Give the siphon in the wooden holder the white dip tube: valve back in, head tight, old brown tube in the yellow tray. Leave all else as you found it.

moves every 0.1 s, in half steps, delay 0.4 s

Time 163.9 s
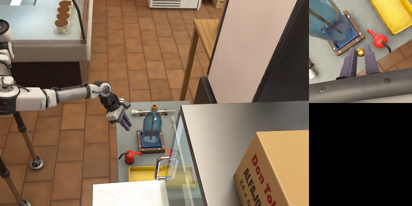C545 R491760460551585485473500404015e388682423

R500568500
R500548500
R500530500
R498522501
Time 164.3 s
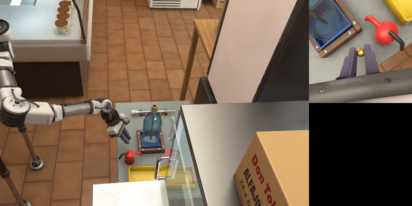C545 R491784460550585484470500405015e392699424

R500510500
hold
hold
R500500500500500500520
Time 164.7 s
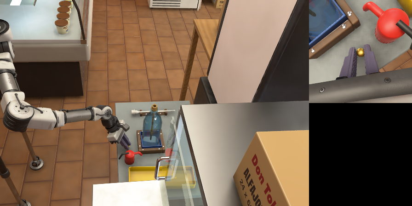C545 R491794460551585484470500405015e393707426

hold
hold
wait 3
R496488501
R487464503
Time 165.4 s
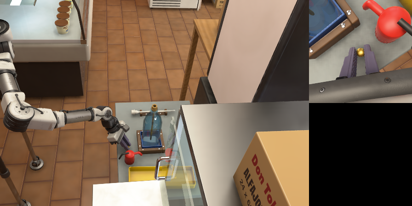C545 R491794460551585484470500405025e393707426

R483440504
R483428504
R487418503499498496500
R493406504498496489500e473446484
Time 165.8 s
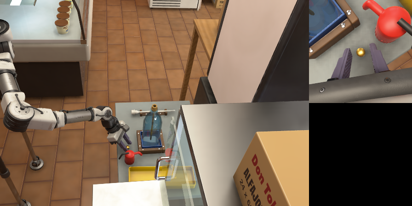C545 R491793460551585484470500405035e392706425

R500390500498496483500
R504376499496496480500
R507370499494494478500
R511368504495494476500
